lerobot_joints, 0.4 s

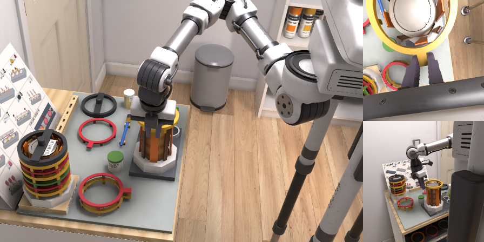R joints 58 110 -90 129 -78 89 160, 606 4 207, 0 -21 -98, -100 1 0, 15. Torso joints 668. Base. Camera 512 894 1005, 2 -77 -64, -99 -9 8
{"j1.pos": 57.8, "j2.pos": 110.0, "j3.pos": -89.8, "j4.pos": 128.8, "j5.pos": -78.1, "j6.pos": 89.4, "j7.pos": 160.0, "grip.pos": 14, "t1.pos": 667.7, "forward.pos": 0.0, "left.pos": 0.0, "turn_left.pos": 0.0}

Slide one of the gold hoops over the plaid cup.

{"j1.pos": 56.3, "j2.pos": 107.1, "j3.pos": -96.0, "j4.pos": 129.7, "j5.pos": -84.1, "j6.pos": 86.5, "j7.pos": 162.0, "grip.pos": 0, "t1.pos": 668.3, "forward.pos": 0.0, "left.pos": 0.0, "turn_left.pos": 0.0}
